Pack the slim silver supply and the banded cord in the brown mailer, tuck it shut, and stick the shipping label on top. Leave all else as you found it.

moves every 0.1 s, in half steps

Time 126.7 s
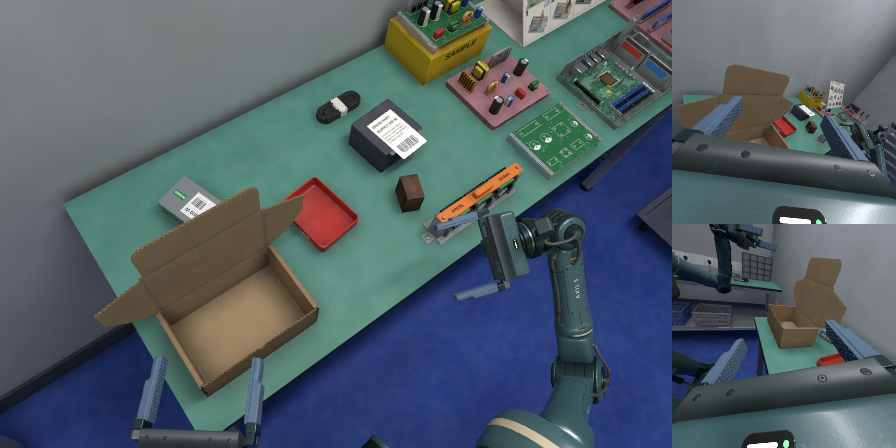C563 R562689331405507470470459586110e636734294 L475657282504508600598482497110e444715196

hold
R500496500 L500494500
R500482500e500482500 L500482500e500482500
R500466500e500464500 L500466500e500466498
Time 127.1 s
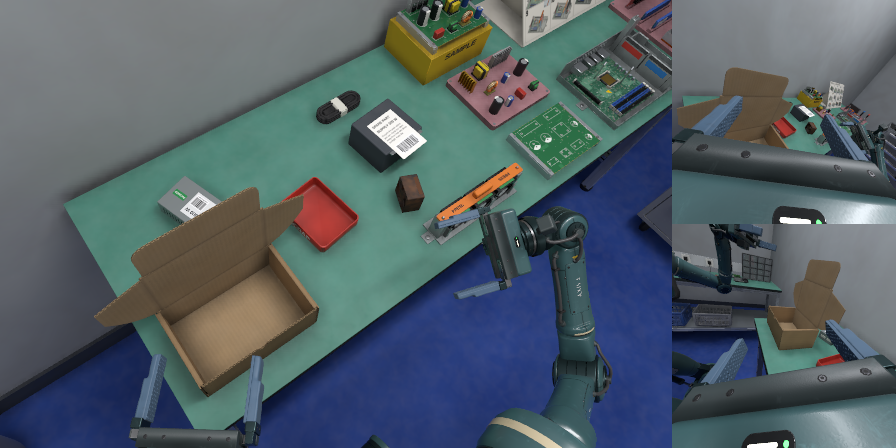C563 R562686331405507470470459586110e636733294 L475654282504508600598482497110e444713197

R500452500e500454502 L500454500e500454500
R500448500e501452504 L500448500e499450504
R500450500e501454504 L500450500e499450504
R500458500e500460500 L500458500e500458500
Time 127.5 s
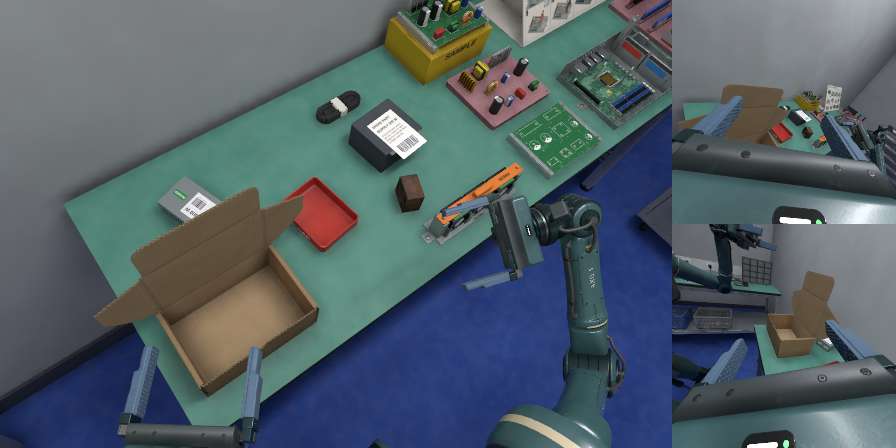C563 R562675331405507470470459586110e636723295 L475643282504508600598482497110e444702197

R500460500e500460500 L500462500e500462498
R500468500e499464496 L500468500e503466497
R500482500e500474494 L500480500e503480495
hold
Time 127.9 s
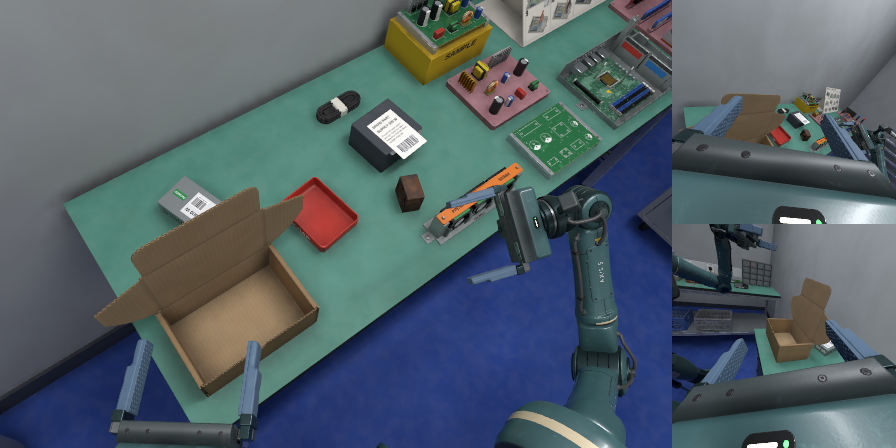C563 R562670331405507470470459586110e636715294 L475638282504508600598482497110e444695196

hold
L500500500
hold
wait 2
R496500499
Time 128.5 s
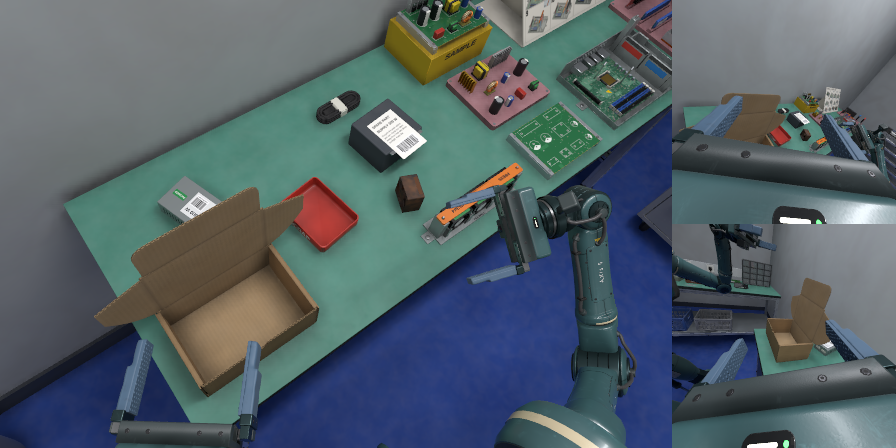C563 R562670331405507470470459586110e636715294 L475638282504508600598482497110e444695196

R490498498498498500500
R484498498496496499500e489500510
R480498499496496499500e484502514
R474498496494494499500e483502516
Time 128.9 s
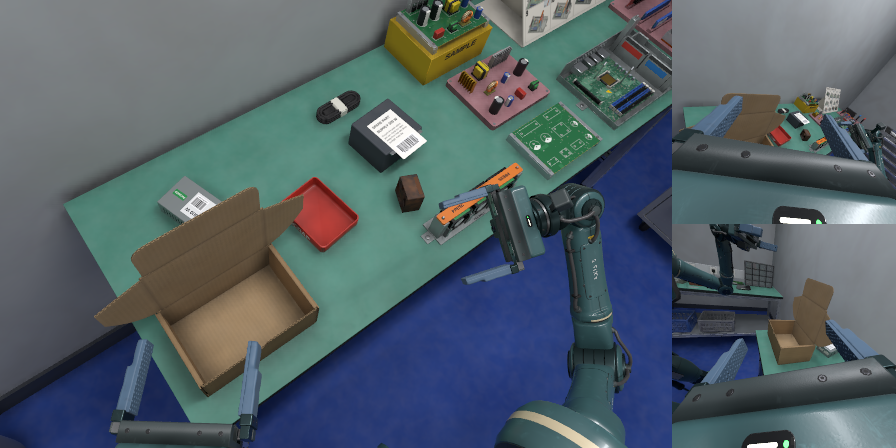C563 R559670330406507468468461586110e634715296 L475638282504508600598482497110e444695196

R468494494495492497500e482498520
R463494493493492496500e478496523
R459494492493492496500e475496525
R453492488491490494500e472496528
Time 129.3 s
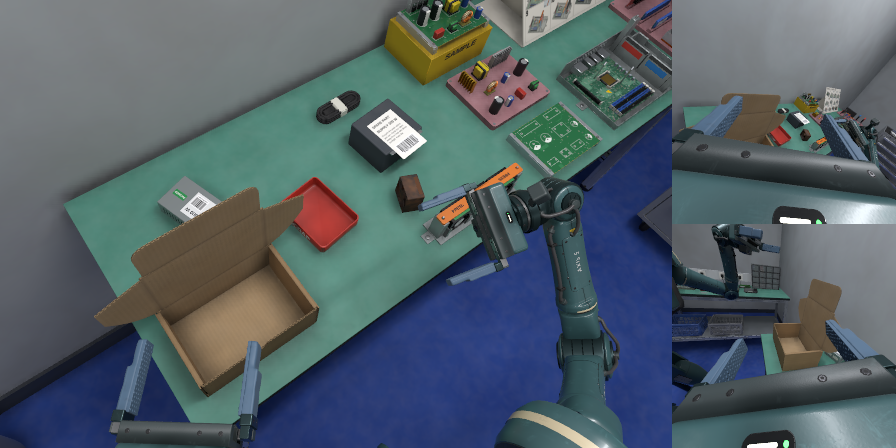C563 R551669329408508462461467586110e629715301 L475638282504508600598482497110e444695196

R448490485492490492500e469492533
R447490482492488490500e467490533
R443490479492488490500e466486535
R442488477493490488500e466482535
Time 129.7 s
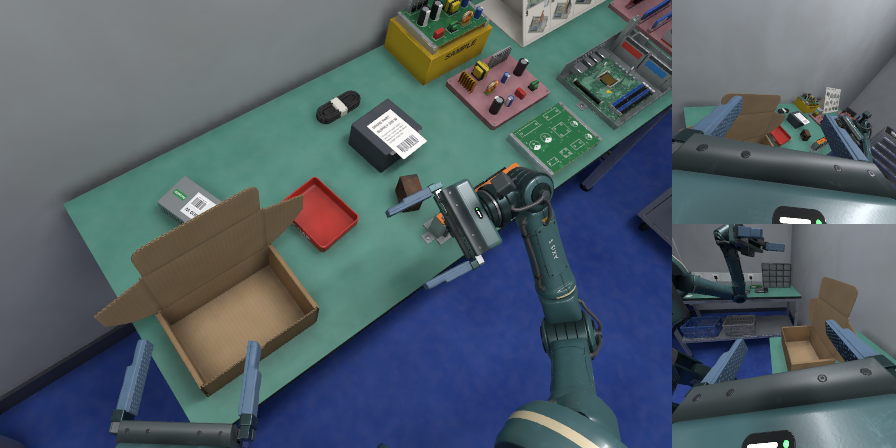C563 R541667325412511454453474584110e622712308 L475638282504508600598482497110e444695196

R441488473495490486500e464478536
R441488471496490483500e463472538
R441490471497490481500e463468538
R444492469497492481500
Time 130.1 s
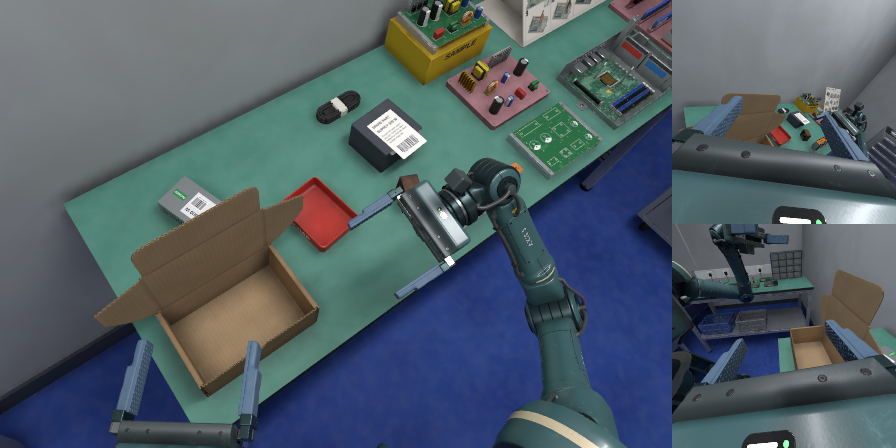C563 R526664319419520446443485581110e614706317 L475638282504508600598482497110e444695196

R444494467499496479500
R446496468502498476500e469454533
R450498469503500474500e473448532
R454500472503502474500e478446529
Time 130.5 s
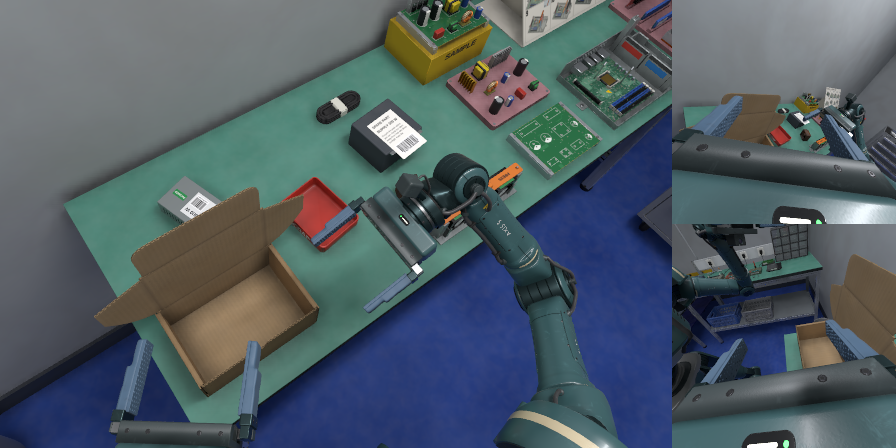C563 R515664312425534444439496579110e607696324 L475638282504508600598482497110e444695196

R458504477504504474500e477444527
R463508482506508475500e478442523
R466510487507512473500e482440520
R472512495507516473500e492438516
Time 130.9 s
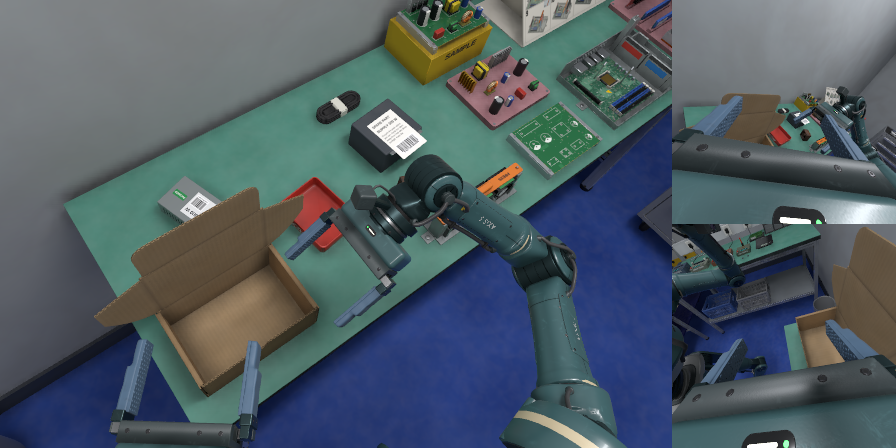C563 R506665308431551449443506582110e602684330 L475638282504508600598482497110e444695196

R477512502508518475500e493438513
R482514508510520478500e496436509
R486516515510522478500e500438506
R492514523509524480500e505442503
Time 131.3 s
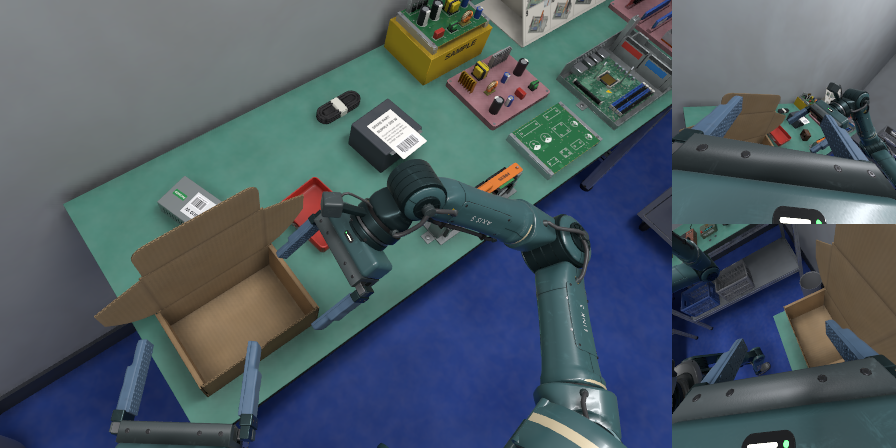C563 R502668309435566463458509590110e602670332 L475638282504508600598482497110e444695196

R496512530509528482500e508444500 Le500498500
R501512535508528484500e511444497
R504510540508528485500e512448495
R510508544508530485500e514454493
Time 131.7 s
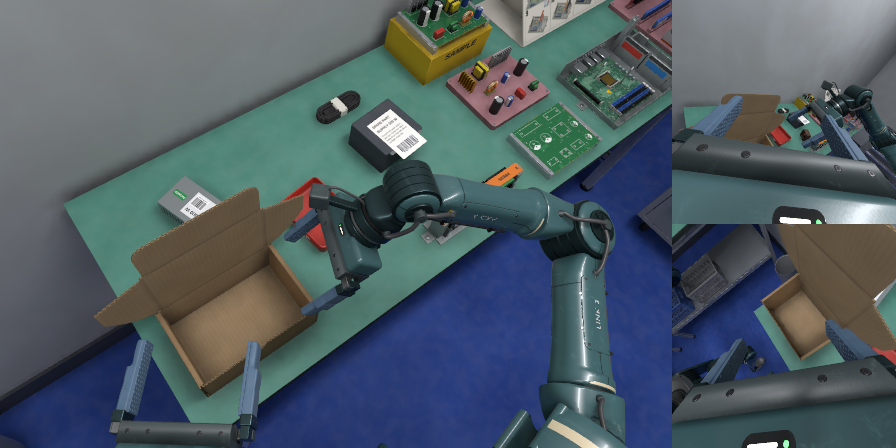C563 R501671316438575478476509597110e604658331 L475638282504508600598482497110e444695196

R513506545507530487500e517458492
R515504547506530491500e519460490
R517502548506530493500e521462489
R519500546506528493500e519466488
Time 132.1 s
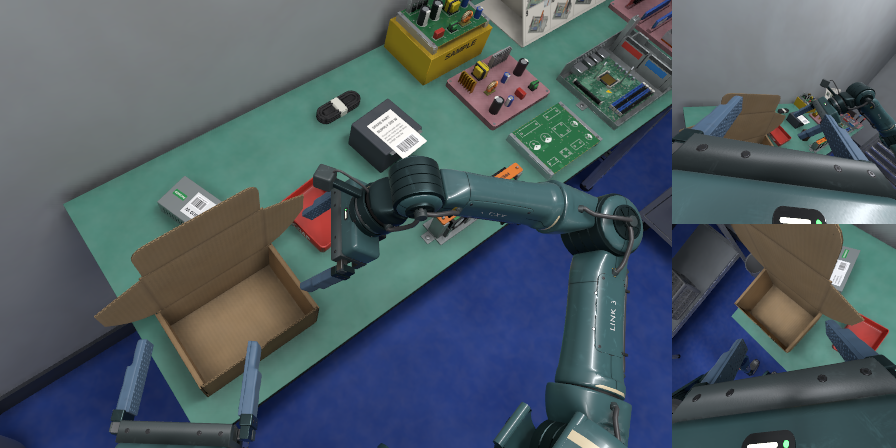C563 R505672327442581497502505600110e608649329 L475638282504508600598482497110e444695196

R522500545505528495500e519472488
R522498543503526497500e519476488
R523498539503524497500e519478488
R522498536502522499500e515480489
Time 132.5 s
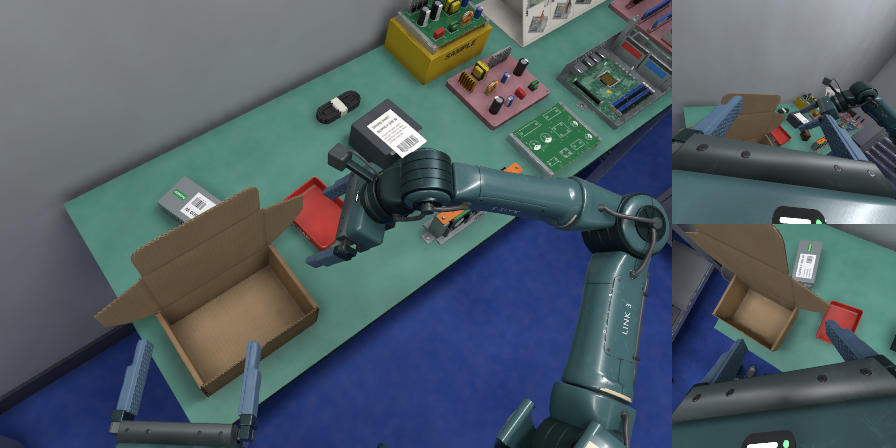C563 R509672336445583511522502598110e612644327 L475638282504508600598482497110e444695196

R521498532502520499500e517484490
R519496530502516499500e515488491
R518496525502514500500e512490493
R515498520502512500500e512490493
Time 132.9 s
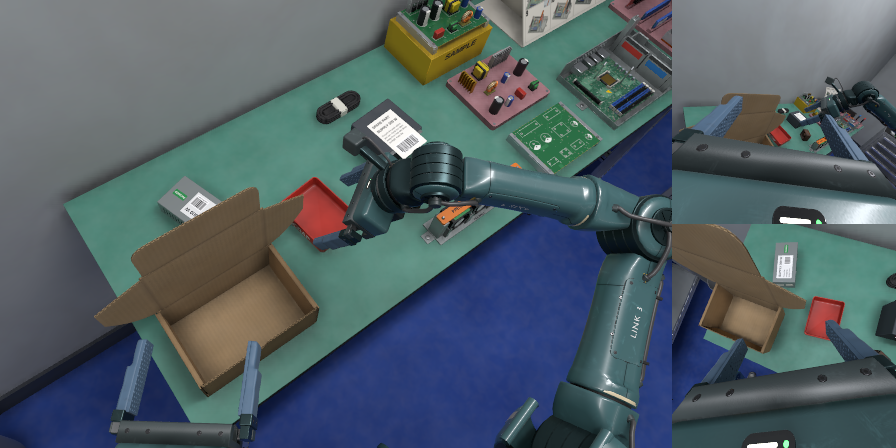C563 R514671343447583519534501594110e615641325 L475638282504508600598482497110e444695196

R513498516502510500500e505492495
R509498513500508500500e505496497
R506500508500504500500e503496497
Re500498498
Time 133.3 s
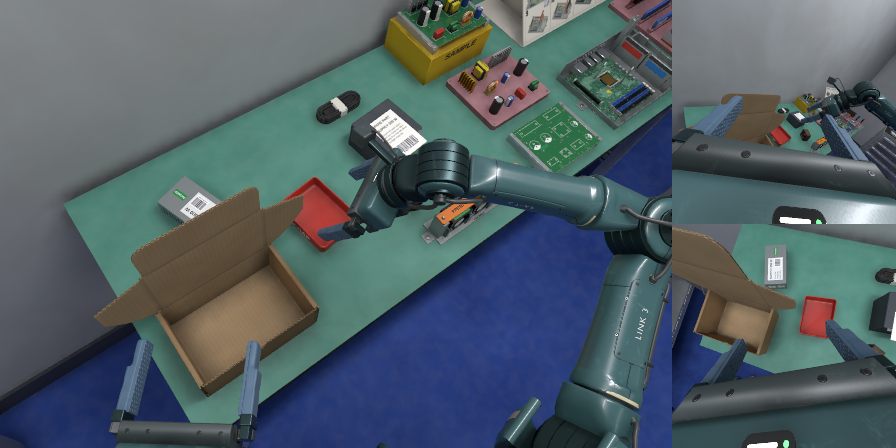C563 R516671345448583522540500592110e617640324 L475638282504508600598482497110e444695196

R500500500
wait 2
B501499500
B502496501
B505492503
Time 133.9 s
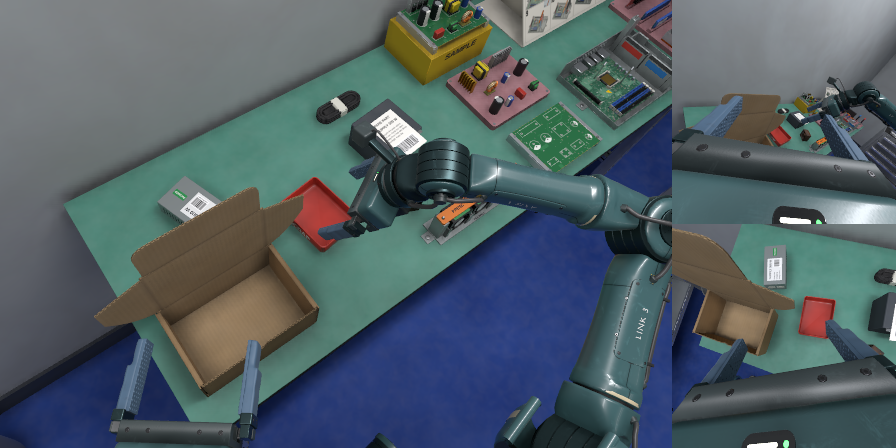C563 R516671346448583522540500592110e617640324 L475638283504508600598482497110e444695197

B508487505
B511482506
B513479507
B516476508
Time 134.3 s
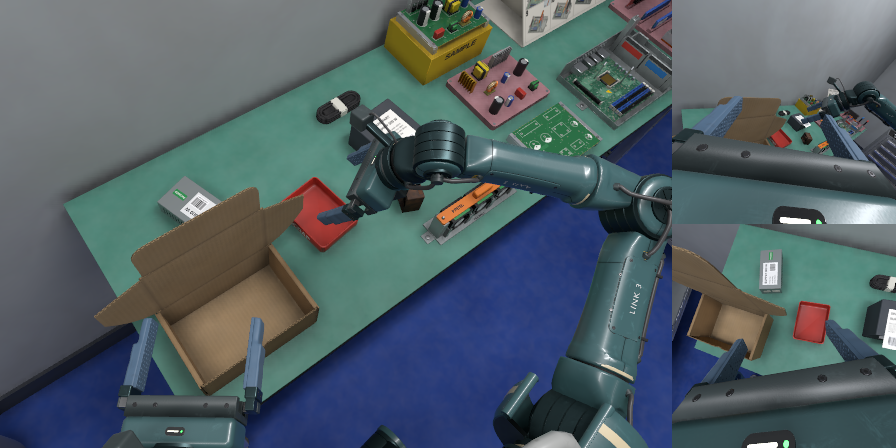C563 R515671354448583521538500593110e617640334 L475638290502508600598482499110e446695203

B518472509
B519469510
B521467511
B522466511
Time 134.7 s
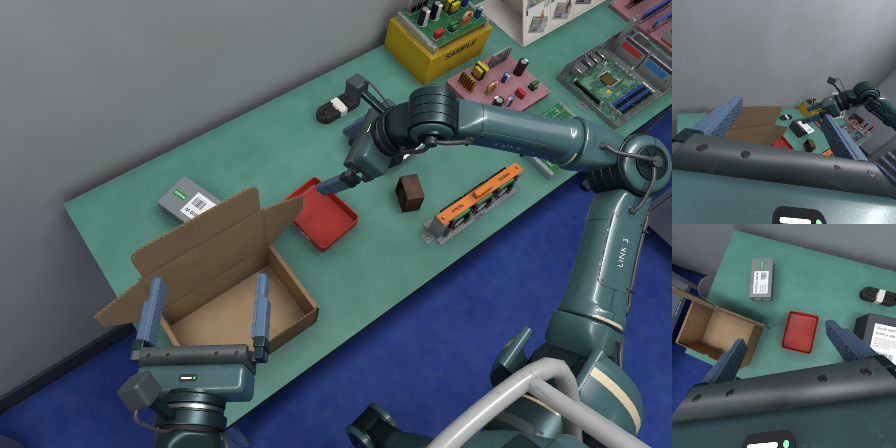C563 R514671367447583520535500594110e616640351 L476638302499508600598482502110e449695215

B523465511
B523463512
B523463512
B523463512
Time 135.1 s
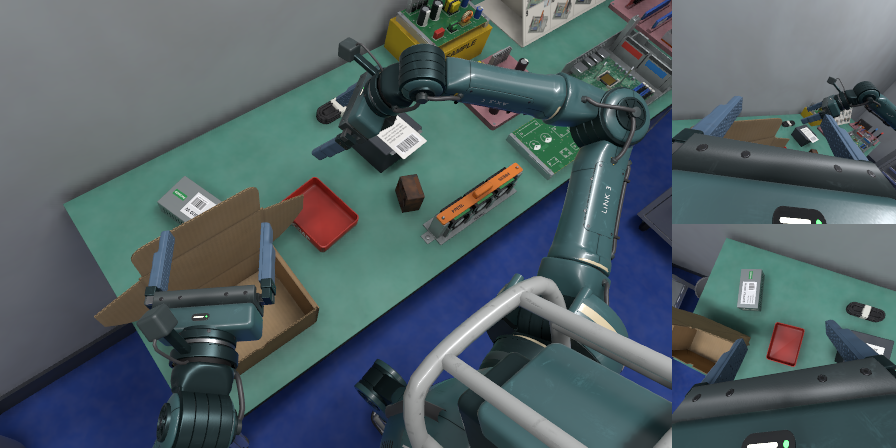C563 R511671384447583518532500595110e614640371 L476638318496508600598482506110e453695230

B523464512
B523465512
B521467511
B519470510
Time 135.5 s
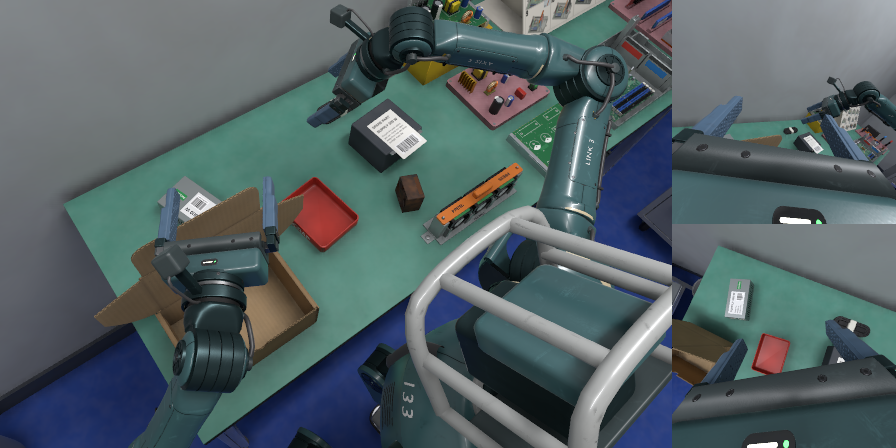C563 R508671401446583516528500596110e611640391 L475638333492508599598482509110e455695244

B517472509
B516475508
B514479507
B511483506
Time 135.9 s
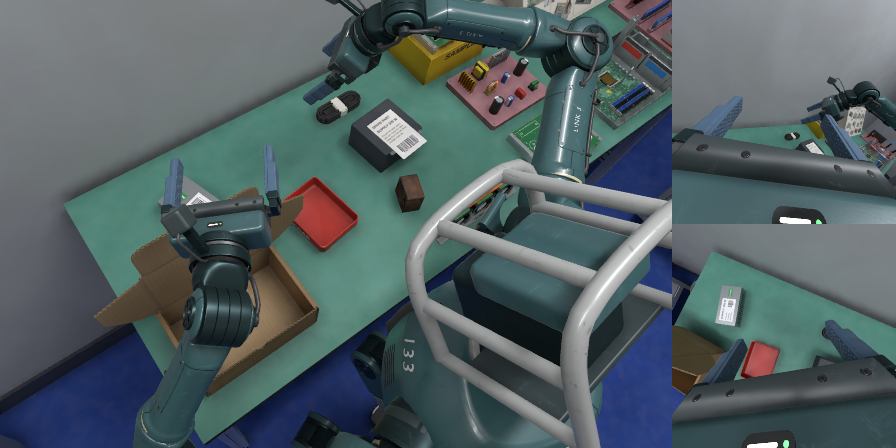C563 R506672412446583514526500597110e609640405 L475638344490508599598482512110e457695254

B508486505
B506490503
hold
hold
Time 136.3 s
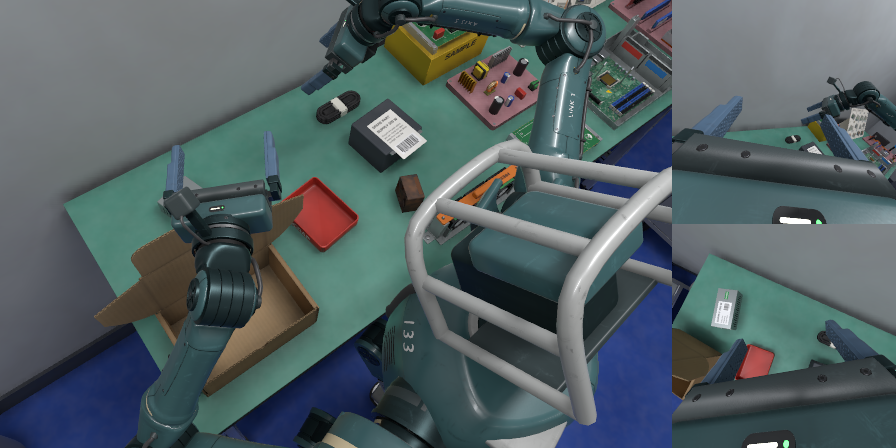C563 R505672417446583514525500597110e608640411 L474638348489508599598482512110e457695258

hold
hold
hold
hold
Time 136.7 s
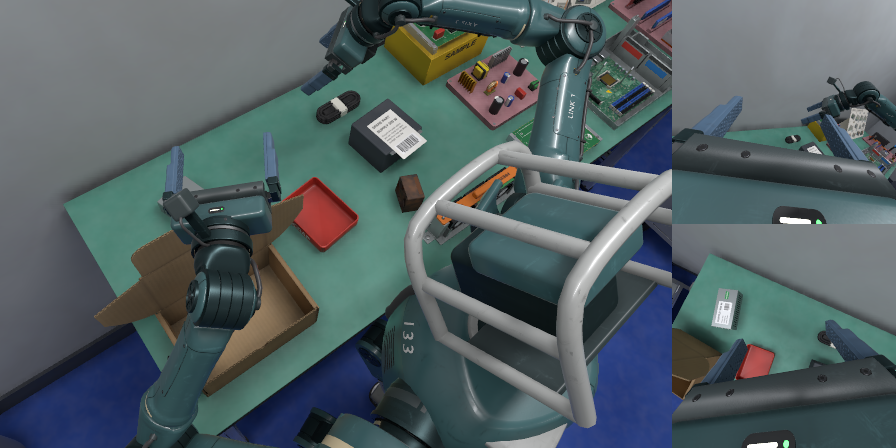C563 R505671416446583514525500597110e608640410 L474638348489508599598482512110e457695258

hold
R485512486499506496500 L492506483495504503460
R468526471496512493500 L483512463490510506460
R446540453493518488500 L469520436484518506460
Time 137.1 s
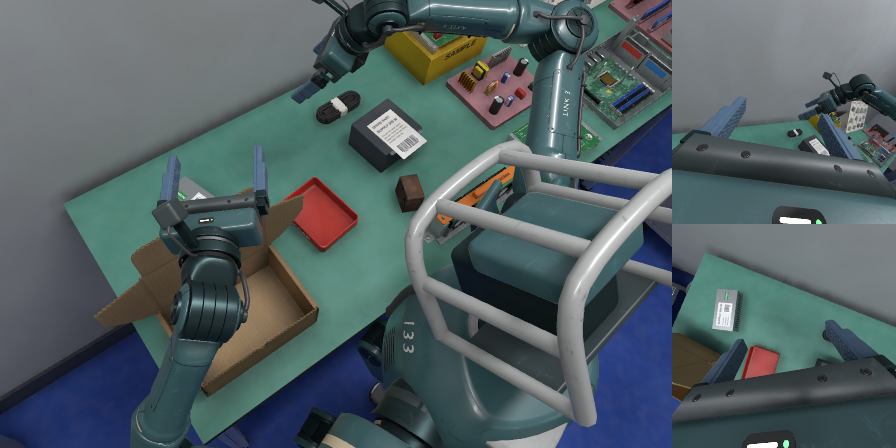C563 R500675412450585515531502595110e604637411 L472640342494513599599485508096e456695253

R432548442491522485500 L461524418479524509460
R426554436491522485500e389462480 L457526409476526513460
R429552439495518488500 L458528405476528513464
R444540451496514491500 L458528405476528513500e508494438
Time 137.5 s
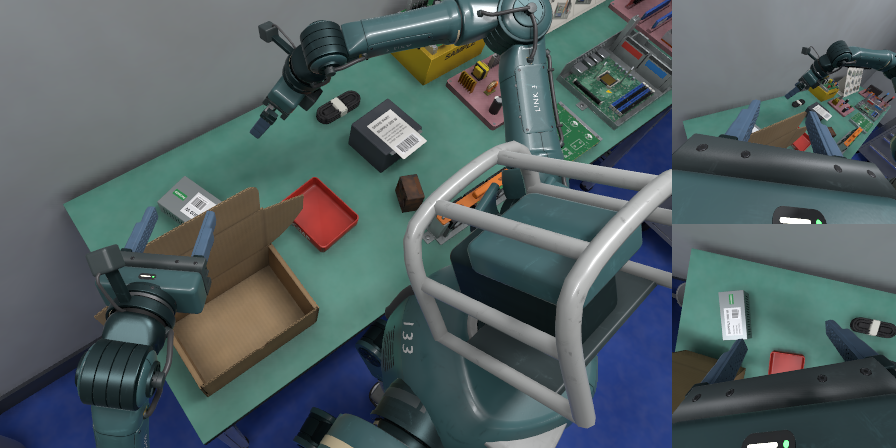C563 R485687399462591517545503589110e581630407 L462645322511529595599493490060e456694233

R458530462497510495500 L458528405476528513500e507490448
R459528465499506496500 L460528407476528513500e505486456
R454532461501506496500 L463526412478526513500e503480466
R441540450501508496500 L468520432481520510500e502484478
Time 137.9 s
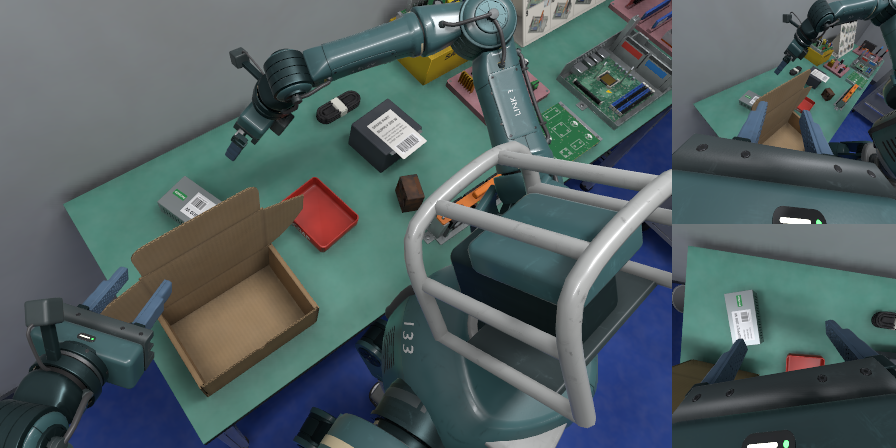C563 R475693391467593518550501586110e566629402 L453651302526546585596500471046e457691223

R429552439499508496500 L478514455486512505500
R424558433499508496500 L489508477493506502500
R424558433499508498500
R431558439500506500500
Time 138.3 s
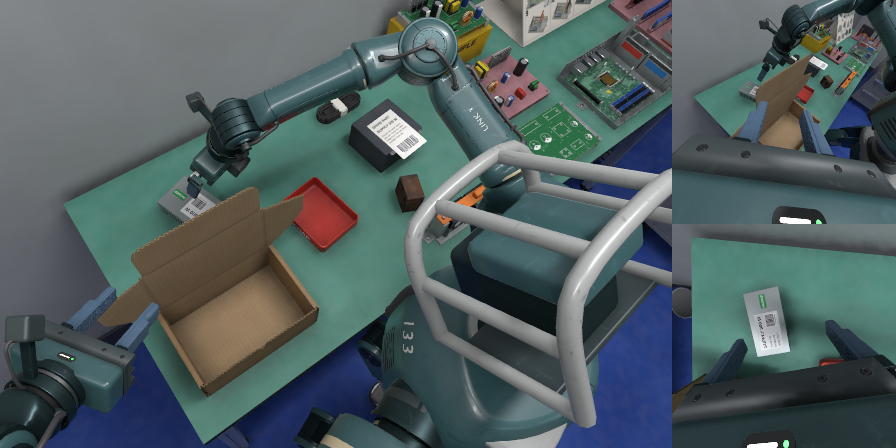C563 R458706377471594519556501583110e545634392 L451652298529550582594500467046e458689221

R442558450500504500500
R458560471500504500500
R474558487
R488550497
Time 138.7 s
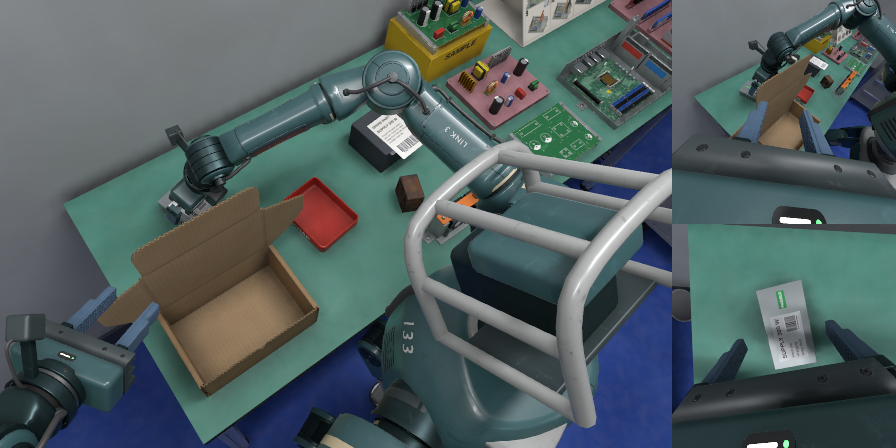C563 R451718371472594520558500582110e533643384 L451652298528550582595500467046e457689222

R495540503
R497526503
R500514502
R500506502
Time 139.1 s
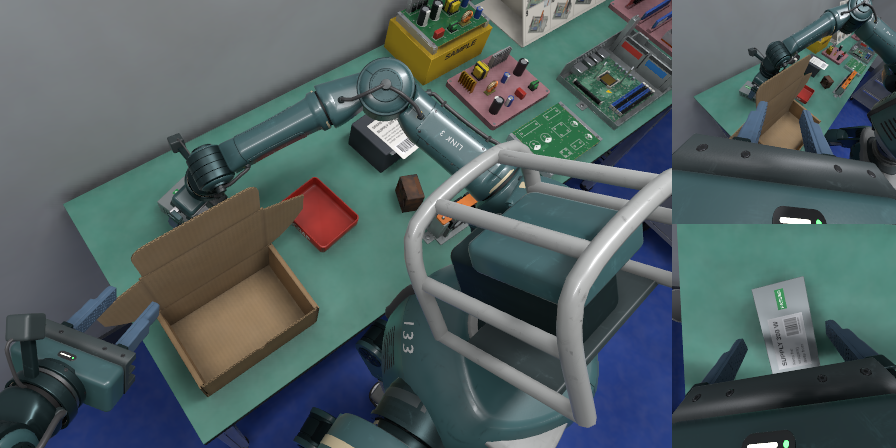C563 R450724371472594520558500582110e532647384 L451652298528550582595500467046e457689222

R500502500
hold
hold
R500516502
R497534505e491514494
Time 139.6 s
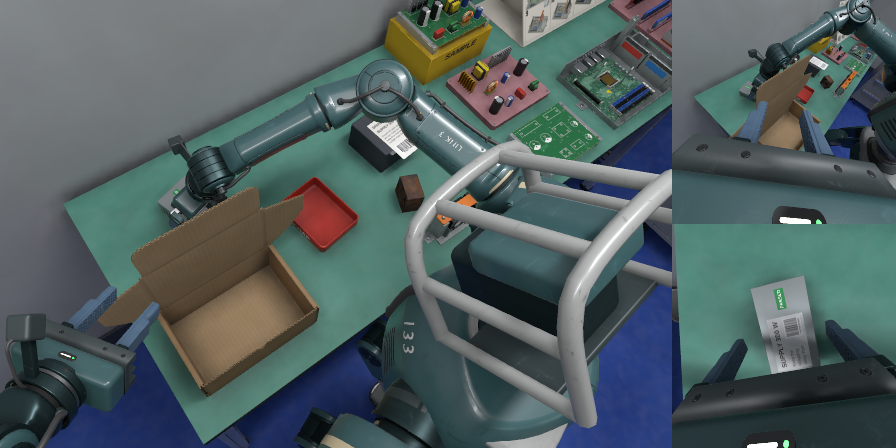C563 R450727372472594520558500582110e532648384 L451652298528550582595500467046e457689222

R496546507
R496548507500498500460
R499546506500498500460
R499538504500500500460
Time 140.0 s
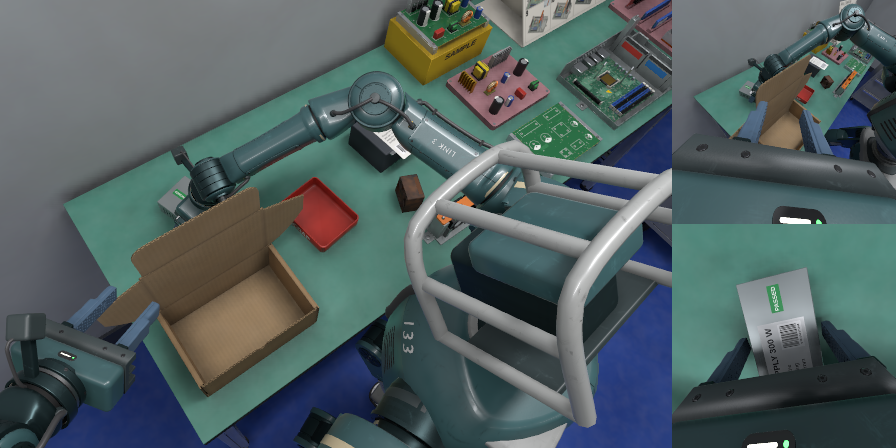C563 R449736373472594519557500582099e530653383 L451652298528550582595500467046e457689222

R499522504500500500467
hold
R500500500
hold
hold
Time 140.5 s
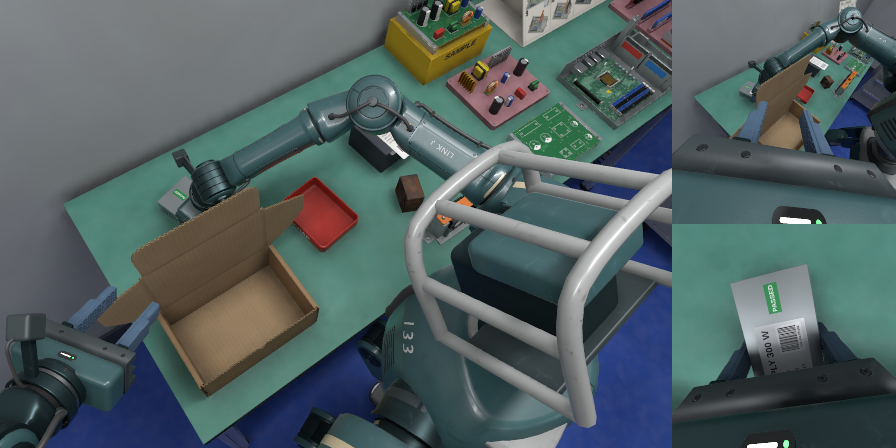C563 R449739373472594519557500582081e529655383 L451652298528550582595500467046e457689222

R500476500
R500450500
R501426502
R510416502500498500500
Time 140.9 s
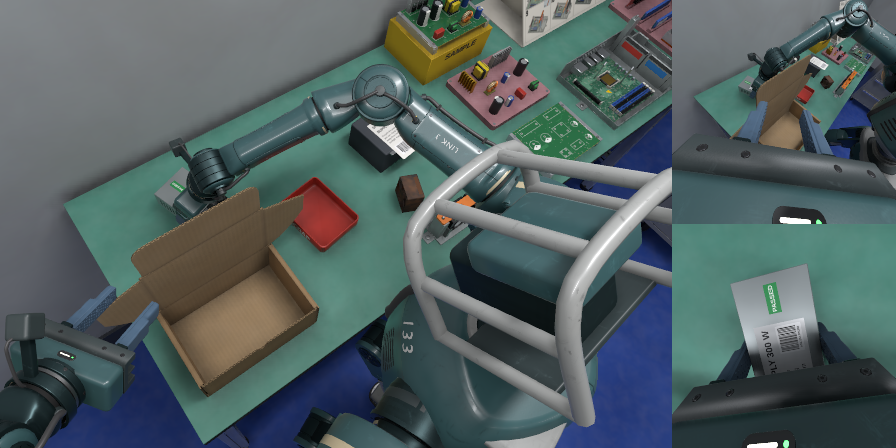C563 R449731374472594519557500582081e531650384 L451652298528550582595500467046e457689222

R525428508500492500500
R539444516500488500500
R563460526500480500500
R582468533500474500500
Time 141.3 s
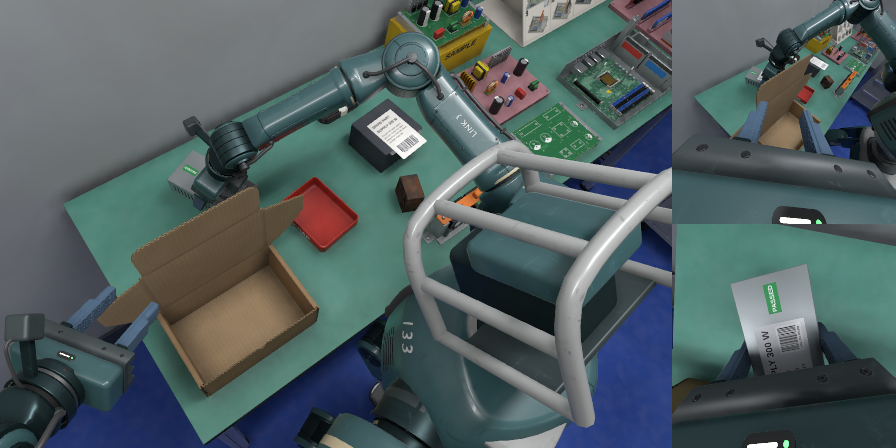C563 R460718378470594515546500589081e541641392 L451652298529550582595500467046e457689222

R599474542500470500500e599470566
R607474544500468500500e610476563
R610474545500466498500e619488559
R609474542500464498500e623498550
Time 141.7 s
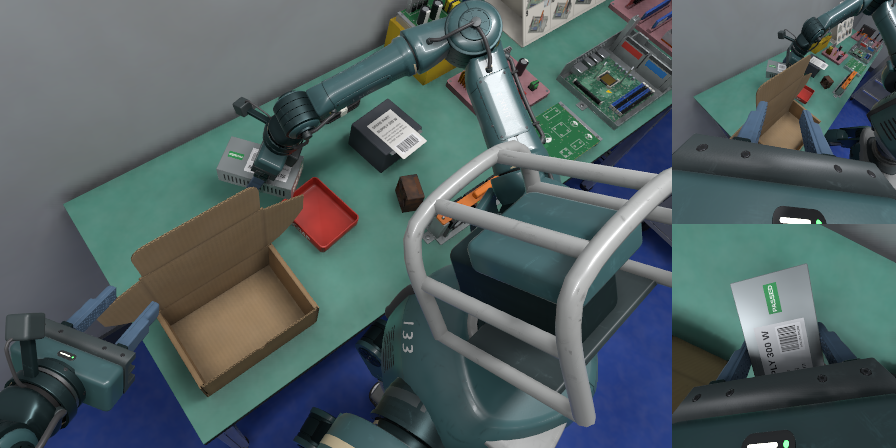C563 R483713387467594508523500597081e565637406 L451652298529550582595500467046e457689222

R611474534500462498500
R610474524499460498500
R607476511498458500500
R598480494498456500500
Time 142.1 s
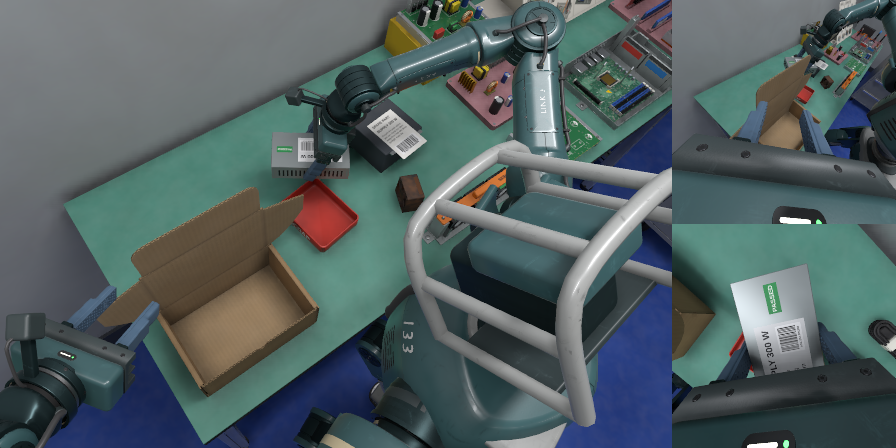C563 R504708391466594498496500600081e593641413 L451652298529550582595500467046e457689222

R587482473500456498500
R577484456500454498500
R565486440500454500500e551516494
R553490431498458500500e530506495
